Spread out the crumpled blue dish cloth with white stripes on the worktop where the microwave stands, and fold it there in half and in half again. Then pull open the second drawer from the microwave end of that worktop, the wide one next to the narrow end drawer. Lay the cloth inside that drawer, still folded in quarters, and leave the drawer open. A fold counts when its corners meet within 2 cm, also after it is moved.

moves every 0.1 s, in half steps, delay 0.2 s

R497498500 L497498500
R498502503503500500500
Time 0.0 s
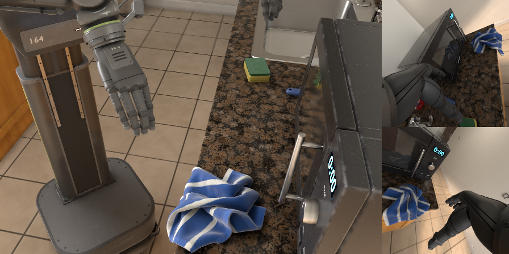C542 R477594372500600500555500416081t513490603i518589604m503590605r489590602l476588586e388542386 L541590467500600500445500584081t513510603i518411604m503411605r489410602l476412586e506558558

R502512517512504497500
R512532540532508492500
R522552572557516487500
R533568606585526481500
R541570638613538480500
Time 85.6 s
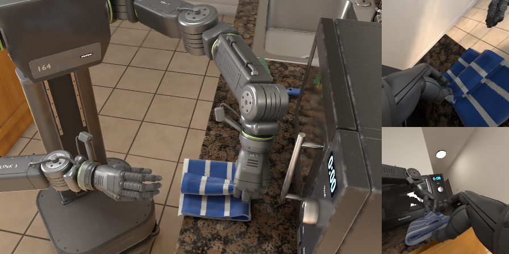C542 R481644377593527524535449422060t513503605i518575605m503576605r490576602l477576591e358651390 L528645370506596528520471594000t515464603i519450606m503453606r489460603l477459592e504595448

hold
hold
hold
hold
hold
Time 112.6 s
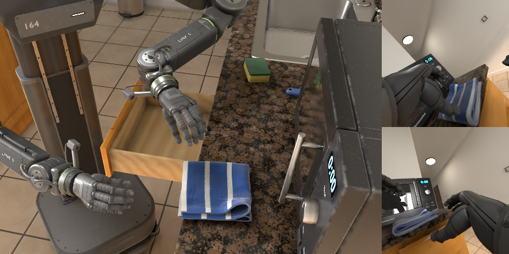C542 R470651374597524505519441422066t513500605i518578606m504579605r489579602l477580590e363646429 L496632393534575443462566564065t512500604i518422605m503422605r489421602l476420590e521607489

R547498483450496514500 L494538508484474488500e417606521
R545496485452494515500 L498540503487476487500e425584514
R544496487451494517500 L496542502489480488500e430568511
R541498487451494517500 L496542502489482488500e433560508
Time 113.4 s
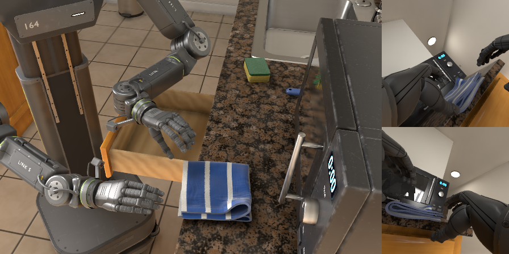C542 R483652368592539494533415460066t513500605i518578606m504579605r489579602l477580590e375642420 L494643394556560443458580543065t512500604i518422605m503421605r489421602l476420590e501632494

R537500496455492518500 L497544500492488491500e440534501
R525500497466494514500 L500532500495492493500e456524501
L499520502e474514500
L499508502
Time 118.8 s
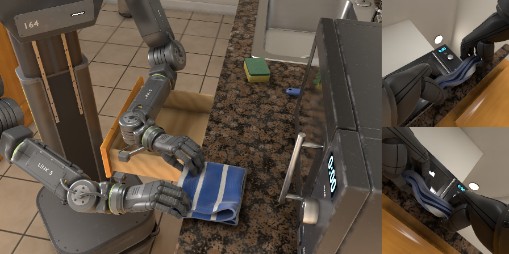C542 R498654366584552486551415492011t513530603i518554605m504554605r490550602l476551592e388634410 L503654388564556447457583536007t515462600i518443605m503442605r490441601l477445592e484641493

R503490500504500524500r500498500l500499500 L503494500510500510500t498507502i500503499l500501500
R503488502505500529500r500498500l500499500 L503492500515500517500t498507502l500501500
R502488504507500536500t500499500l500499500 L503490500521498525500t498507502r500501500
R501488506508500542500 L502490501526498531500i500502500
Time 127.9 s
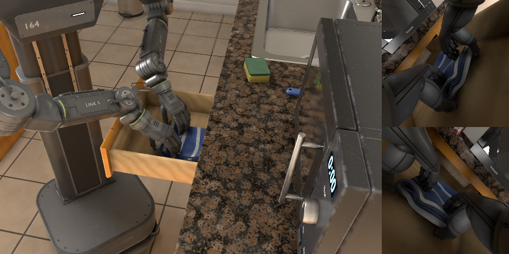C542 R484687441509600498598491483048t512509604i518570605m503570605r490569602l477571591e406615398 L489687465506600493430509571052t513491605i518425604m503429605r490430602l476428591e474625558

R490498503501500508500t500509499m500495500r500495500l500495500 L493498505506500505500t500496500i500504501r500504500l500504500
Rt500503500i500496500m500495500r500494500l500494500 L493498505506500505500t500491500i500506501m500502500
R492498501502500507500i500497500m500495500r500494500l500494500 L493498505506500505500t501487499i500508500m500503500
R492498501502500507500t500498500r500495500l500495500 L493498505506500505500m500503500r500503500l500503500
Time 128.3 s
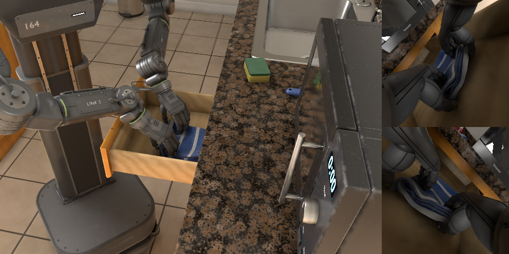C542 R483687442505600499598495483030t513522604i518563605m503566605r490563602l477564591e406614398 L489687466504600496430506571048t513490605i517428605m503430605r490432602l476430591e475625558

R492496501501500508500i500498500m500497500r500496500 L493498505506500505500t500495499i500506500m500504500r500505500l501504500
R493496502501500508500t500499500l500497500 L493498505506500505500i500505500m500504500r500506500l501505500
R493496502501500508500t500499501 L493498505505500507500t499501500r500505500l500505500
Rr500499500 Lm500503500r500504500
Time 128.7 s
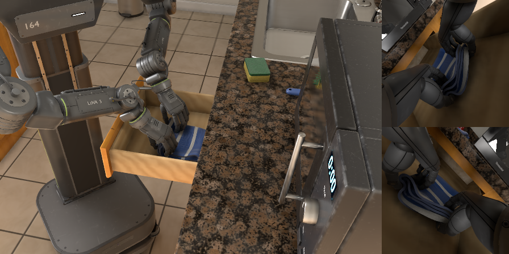C542 R482687442501600500599499483028t513520604i518560605m503561605r490556602l477558592e407613398 L488687467501600500430501571032t513479604i518435605m503434605r490437602l477436591e476625557

Rm500499500r500499500 Lt500502501l500503500
Rr500498500l500499500 Lr500502500
Ri500499500m500498500 Lm500501500l500502500
Rt500501500l500499500 Li500501500m500501500r500502500
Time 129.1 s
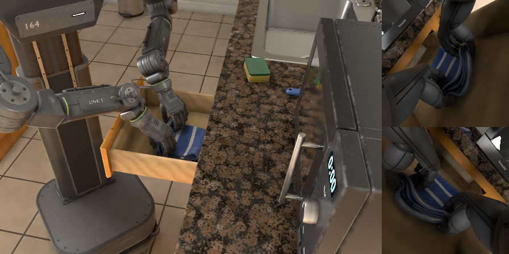C542 R481686442498600500599502483028t513519605i518560605m503560605r490555602l477557591e408612398 L487686467499600501430498571032t513481605i518437605m503437605r490442602l477440591e477625557

R497500500l500499500
Lm500501500
R494500501t500495501i500504501m500504501r499506501l500505501 L496500502t500504500i500497500m500497500r500495501l500497501
Rt500486501i500514501m500514501r500514502l499516501 L495498503t500513501i500489501m500489501r500485501l500486500e507496501
R492498501t500480500i500519500m500518500r500524500l498523498 L493498505t500519500i500484500m500484500r500479500l500482499e507494501
Ri500517499m500517499l500516498 L493498505502500501500i500485500m500485500r500483499l500483497e507496501
R492498501500500503500i500512498m500513498r500512498l502508498 Lt500509499i500489499m500489499e502496501
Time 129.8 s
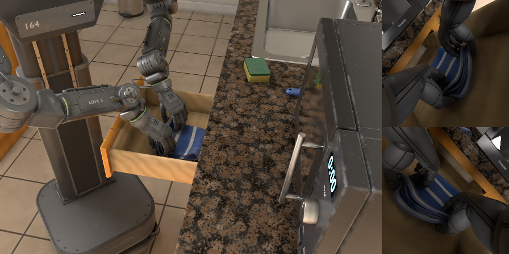C542 R481686442498600500599502483043t513512606i518567606m503567606r489564604l476567593e408612397 L487686467499600501430498571045t513489605i518431606m503431606r490434604l476432592e478624557

R492498501m500509498l502503499 L495498503i500493498m500493499r500496499
R492498501i500501500l501502499 L493498505i500495499
R490498503i500498501m500499501r500501500 L493498505i500497499
Rm500496501 L493498505502500501500i500499500m501500500
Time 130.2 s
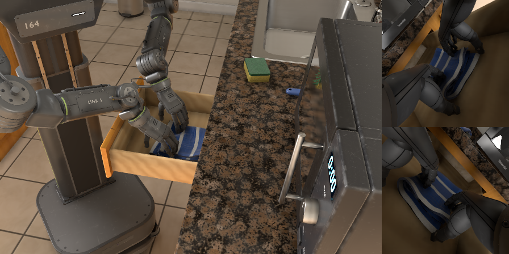C542 R480686442497600500599503483070t513500605i518582605m503582604r490579602l477579590e407612397 L487686468498600501430498571069t513500605i517419605m503418605r490421602l476419590e478624557

R492498501 L493498505i500501500m500503501
R494498501 Lm500504501
Rm500498500 Li500502500
Li501502500m500503500
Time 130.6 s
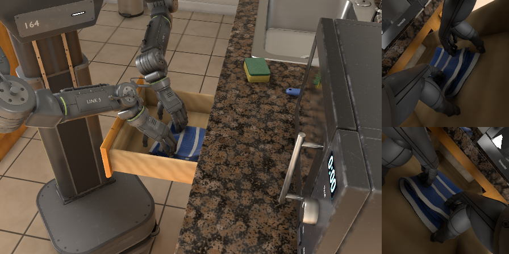C542 R479686442497600500599503483069t513499605i518580605m503581605r489580602l477579590e407612397 L486686468498600502430497571072t513501604i517417605m504417605r490420602l476419589e478623558

Li501502501
Li500502501m500502500
hold
hold
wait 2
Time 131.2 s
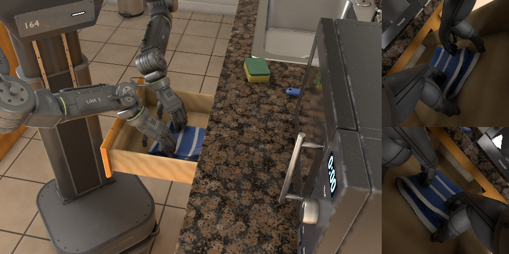C542 R479686442497600500599503483068t513499605i518580606m503580605r489580602l477579590e407612397 L486686469497600502430497571068t513501604i518420606m503421605r490420602l476419589e478623558

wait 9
Lm500500501
hold
hold
Lm500500499
hold
hold
R493500502 L496500502
R490500503 L494500501
R488500503 L493500502
R488500503 L492500501
R488500503 L492500501
R488500503 L492500501
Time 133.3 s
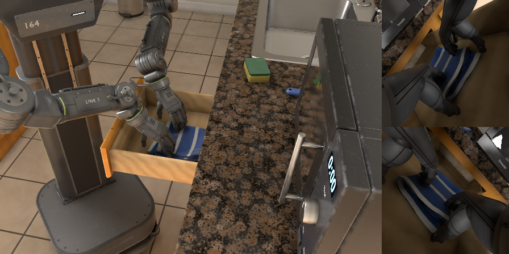C542 R478686442497600500599503483068t513499605i518580606m503580605r489580602l477579590e406612397 L485686469497600502430497571068t513501604i518420606m503420605r490420602l476419589e477623558

R488500503 L490500503
R488500503
Lm500500501
R492498501m500500501
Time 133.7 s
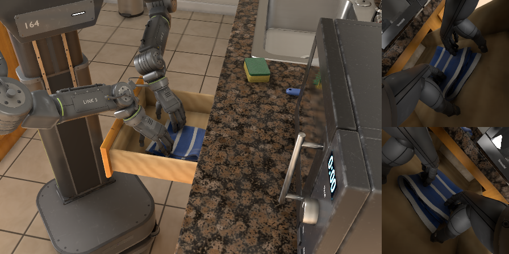C542 R476686443497600500599503483068t513499605i518580606m503580605r489580602l477579590e405612396 L484686469497600502430497571068t513501604i518420606m503420605r490420602l476419589e476623558

hold
hold
R497500500 Li500500499
hold
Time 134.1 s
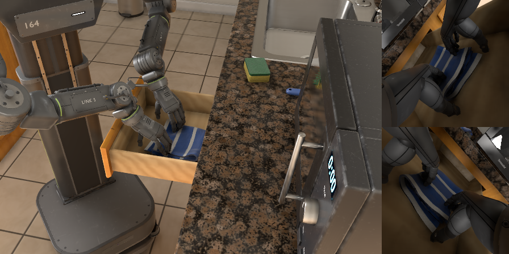C542 R475686443497600500599503483068t513499605i518580606m503580606r489580602l477579590e405613396 L484686469497600502430497571068t513501604i518420605m503420606r490420602l476419589e476623558

R500500500 Lm500500499
R512500497e515492504 L506498499
R528498494m500499499 L514498496i500500501
R537498492 L522498495
R540498491 L527500496
R533498493 L528500494
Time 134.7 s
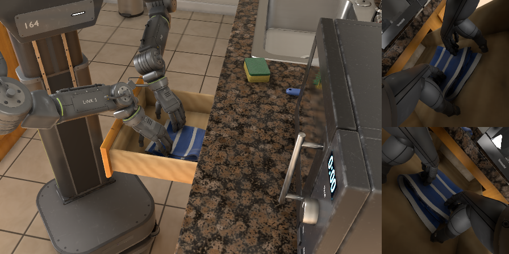C542 R477686442497600500599503483067t513499605i518580606m503579605r489580602l477579590e407611397 L485686469497600502430497571068t513501604i518420605m503420605r490420602l476419589e478623558

R525498497t500501500i500498500m500497500r500497500l500497501e510506513 L527500496
R516494500500500497500t500507500i500493500m500491501r500491500l500495502 L518498497
R509492502499502494500t500510500i500489500m500489501r500488500l500495501
R504488501497502490500t500510500m500495500r500495500l499496500 Lm500500501
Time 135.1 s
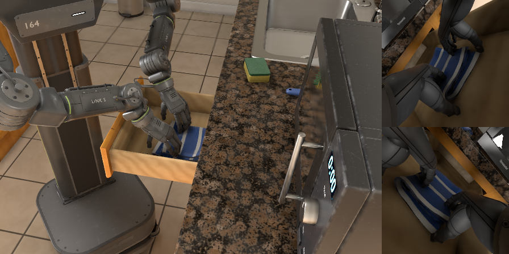C542 R483686441497600500599503483065t513500605i518578606m503577605r489579602l477577591e409612399 L490686468497600502430496571068t513501604i518420606m503420605r490420602l476419589e480623557

R500488503497504488500t500503500i500496500m500496500r500496500l500497500 Li500500499
R496494502497504485500t500502500i500498500l500498500
R495502503497504485500t500502500i500498500m500498500r500494500l500495500
R493508502497504485500t500512498i500493499m500496499r500494500l500494500
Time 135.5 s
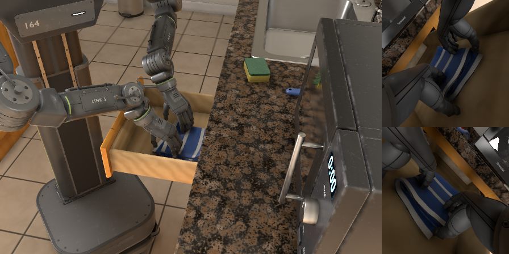C542 R484685442502600499598498482047t513509605i518569606m503569606r489570602l477571592e408613399 L490686468497600502430497571067t513501604i518421605m503421606r490420602l476419589e481623557

R493512502497502488500t500501500i500499500m500500499r500501500l500501500 Lm500499499
R494514501499502492500m500501500r500503500l500503500
R497512500i500503500 Li500500501
R497510500
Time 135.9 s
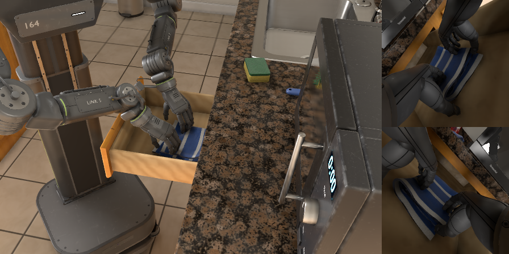C542 R484686442508600498598491480037t513516604i518564605m503566605r490565602l477567592e406616399 L490686468497600502430497571068t513501604i518421605m503421606r490420602l476419589e481623557

Ri500501500
hold
hold
hold
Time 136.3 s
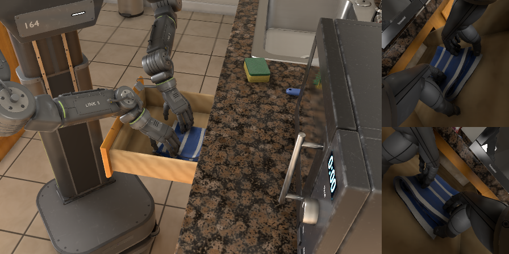C542 R484687442510599498597490480044t513511605i518567605m503568605r489568602l477570592e405617400 L490686468497600502430497571068t513501604i518421606m503420605r490420602l476419589e481623557

R500500500498500493500t500502500i500499500m500499500r500495500l500495500 Li500499499
R502502501497500488500t500507499i500496500m500498500r500494500l500494500
R503502500497500488500t500505500i500496500m500495500r500496500l500497500
R503502500499500489500t500505499m500498500r500496500l500497500 Lm500500501
R504500498497500490500t500511498i500494499m500496499r500496500l500496500
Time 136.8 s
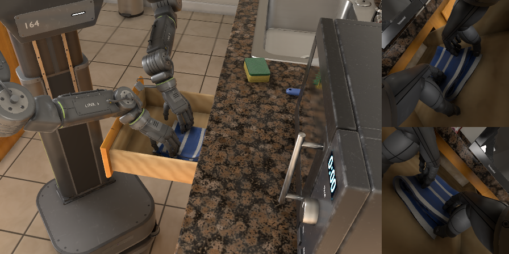C542 R484688442514599497597486480038t513514605i518565605m503566605r489564602l477565592e403619400 L490686468497600502430497571068t513501604i518420605m503420605r490420602l476419589e481623557

R506500499497500490500t501518496i500490498m500495499r500495500l500495500
R506500499497500490500t501516496i500490498m500494499l500496500
R503500500499500492500t501511497i500492498m500495499r500496500l500496500
R501500498498500493500t500507498i500494499m500495499r500495500l500495500
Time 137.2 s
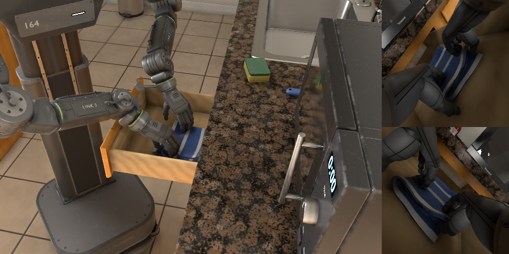C542 R485688442519598496596481480018t513528602i518557604m503561604r490559602l477561592e402620401 L490686468497600502430497571068t513501604i518420605m503420606r490420602l476419589e481623557

R500500500t500503500m500496500
Rr500497500l500497500 Lm500500499
Rt500499501i500497500r500497500l500497500
Rt499497501i500499500
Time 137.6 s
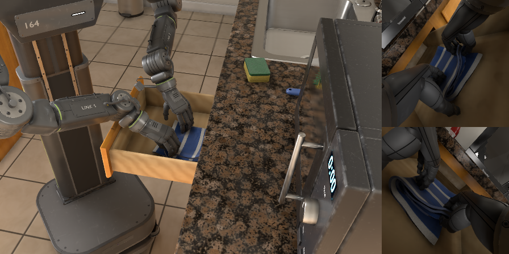C542 R486688441522597495595477480008t514534601i518553604m503556604r490554602l477556592e402621401 L490686468497600502430497571068t513501604i518420605m503420606r490420602l476419589e481623557

Rt499496502i500499501r500498500l500498500
R497498500t499496502i500500501m500499501r500498500l500498500 Li500500501
Rt500496502i500501501
Rr500498500l500498500
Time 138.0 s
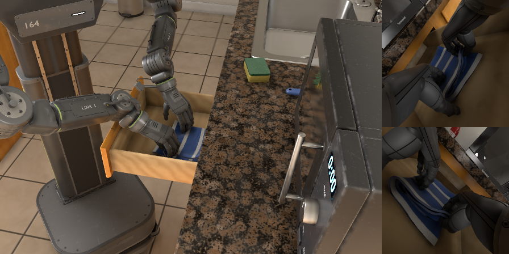C542 R486688441522597495595477480011t513530603i518552605m503555604r490551602l477553592e402621402 L490686468497600502430497571068t513501604i518420605m503421605r490420602l476419589e481623557

Rt500499500i500499500m500498500r500498500l500498500
Ri500499500r500498500
hold
Rt500498500i500501500m500500499r500501500l500501500
R497500500502500501500t499493501i500506500m500505500r500508501l500508500 Li500500499
R494500501t499488501i500511500m500509500r500511500l500514500
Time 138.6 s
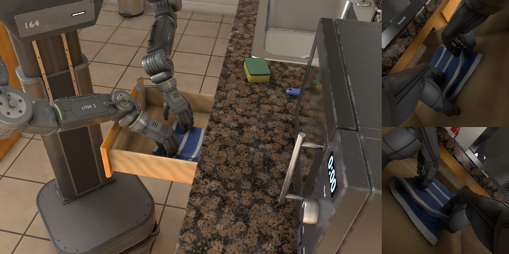C542 R486688441522597495595477480013t513527604i518552605m503554605r490548602l477550592e402621401 L490686468497600502430497571068t513501604i518421606m503420605r490420602l476419589e481623557

R494500501t500489500i500512500m500509500r500514500
R493500502i500510500m500508500l500510499
R490500503i500507500m500505500r500506500
R489500501t500498500i500502500m500504500
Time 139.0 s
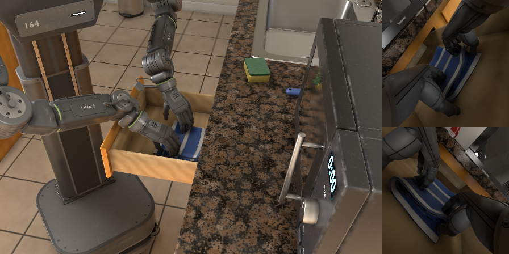C542 R486688441522598495595478480035t513516604i518564605m503564605r489562603l476564592e401621401 L490686468497600502430497571068t513501604i518420605m503421605r490420602l476419589e481623557

R488500503i500499500
R489500501m500500501
Rm500498500e502496497
Rt500505500m500499500r500497500l501496500
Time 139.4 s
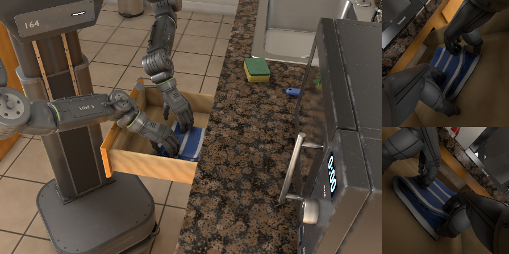C542 R484688442522598495595478480040t513514604i518566605m503567605r489565602l476567591e400621401 L490686468497600502430497571068t513501604i518420605m503421605r490420602l476419589e481623557

R496500502t501510499i500496500m500498499
Rt501512499i500495500
Rt500507499m500498500r500498500l500498500
Rt500501500m500498500r500497500l500497500
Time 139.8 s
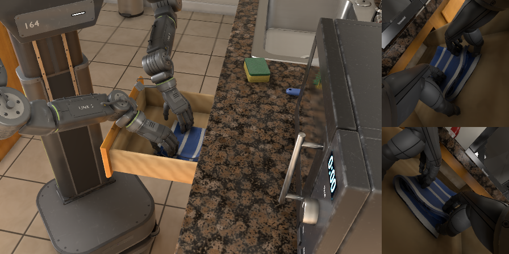C542 R484688442522598495595478480029t513522604i518563605m503565605r489562602l477563591e401621401 L490686468497600502430497571068t513501604i518420605m503421605r490420602l476419589e481623557

Rt499492501i500501500m500497501r500499500l500500501
R500498500501500506500t499487501i500506500m500503500r500507500l500505500
R500496500503500512500t500488501i500508500m500505500r500509500l500509500
R500494500503500518500t500492500i500508500m500506500l500506500
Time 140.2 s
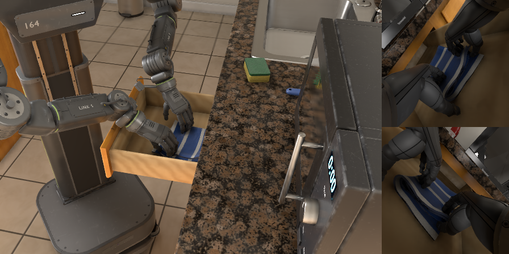C542 R484688442521598495596478480033t513518604i518563605m503564605r489562603l477563592e401621401 L490686468497600502430497571068t513501604i518420605m503421605r490420602l476419589e481623557

R499494502505500519500i500506500l500504500
R496494502503500515500l500501500
R495496503503500512500i499502500
R495498503501500506500i499500500
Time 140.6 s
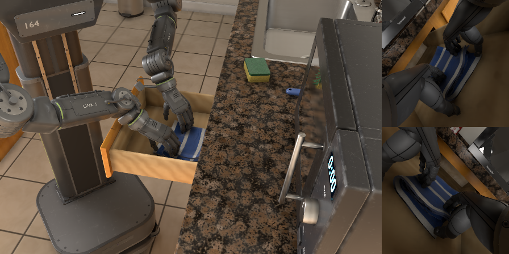C542 R484688442512599497597488480047t513511604i518571605m503570605r489569602l477570592e404618400 L491686468497600502430497571068t513501604i518420605m503421605r490420602l476419589e481623557

R496500502500500500500i500498500
R494502501498500493500i500497500m501499500
R494504501497500488500
R494504501497500485500i500498500m501498500
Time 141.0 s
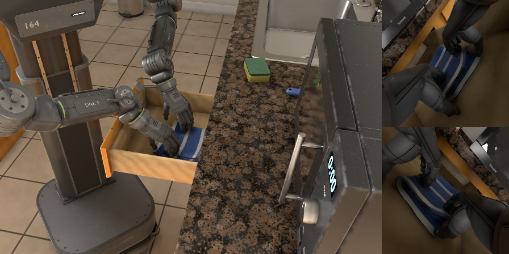C542 R483688442511599498597489480047t513510604i517570605m503570605r489569602l477570592e404618400 L490686468497600502430497571068t513501604i518420605m503421605r490420602l476419589e481623557

R496502502i500498500m500498500
hold
Ri501498500
Rm500498500
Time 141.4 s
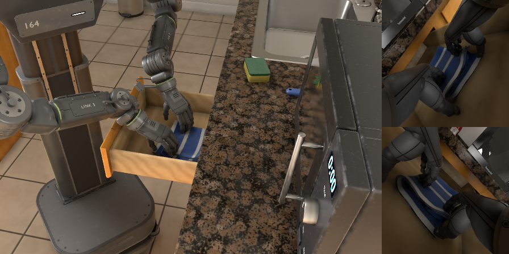C542 R483688442516599496597483480046t513510604i517569605m504569605r489569602l477570592e402620400 L490686468497600502430497571068t513501604i518420605m503421605r490420602l476419589e481623557

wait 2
R500500500498500496500m499499500
R503500500498500493500t500503500i499497500m499498500r500498500l500498500
R504500498497500490500t500507500i499496500r500493500l500493500
R506500499497500490500t501514498i499493499m500496499
